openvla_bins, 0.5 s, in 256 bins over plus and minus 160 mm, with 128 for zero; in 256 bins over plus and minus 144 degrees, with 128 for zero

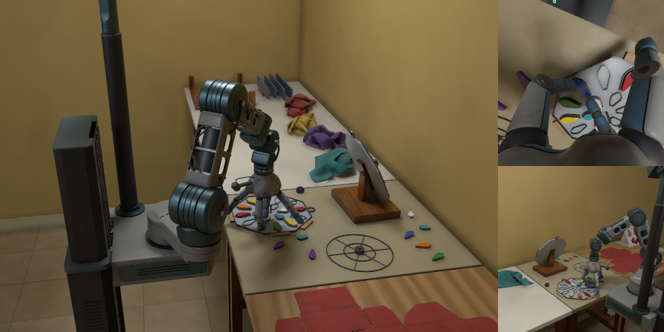R 44 162 1675, 0 91 42, 26 -41 88, 34, tips 0 -27 157, 114 0 146, 0 26 156, -116 0 145. Base. Camera 884, 0 -91 -42

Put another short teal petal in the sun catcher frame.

182 122 95 128 155 140 63 128 128 128 130 128 126 128 128 128 128 128 127 128 128 128
